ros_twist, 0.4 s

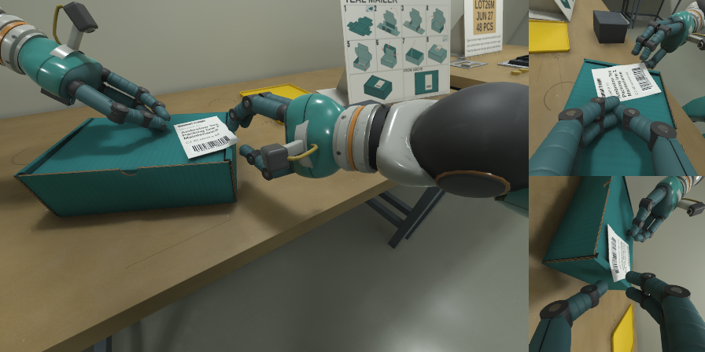R 453 29 90, 61 73 -33, 30 17 94, 22, tips 0 -20 145, 12 19 147, -12 19 147. L 486 169 100, 4 -80 -60, -98 -15 13, 0, tips 0 4 145, 12 -5 146, -12 -4 144. Base. Head 0 40. Camera 192 0 235, 77 0 -64, 0 -100 0

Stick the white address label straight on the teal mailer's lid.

right_twist: {linear: {x: 0.009, y: 0.022, z: 0.030}, angular: {x: -0.03, y: 0.10, z: -0.02}}
right_gripper: {position: 0.022}
right_thumb: {thumb_x: 0.000, thumb_y: 0.000, thumb_z: 0.000}
right_index: {index_x: 0.000, index_y: 0.000, index_z: 0.000}
right_middle: {middle_x: 0.000, middle_y: 0.000, middle_z: 0.000}
left_twist: {linear: {x: 0.000, y: 0.000, z: 0.000}, angular: {x: 0.00, y: 0.00, z: 0.00}}
left_gripper: {position: 0.000}
left_thumb: {thumb_x: 0.000, thumb_y: 0.000, thumb_z: 0.000}
left_index: {index_x: 0.000, index_y: 0.000, index_z: 0.000}
left_middle: {middle_x: 0.000, middle_y: 0.000, middle_z: 0.000}
cmd_vel: {linear: {x: 0.000, y: 0.000}, angular: {z: 0.000}}
head: {pan: 0.00, tilt: 0.00}
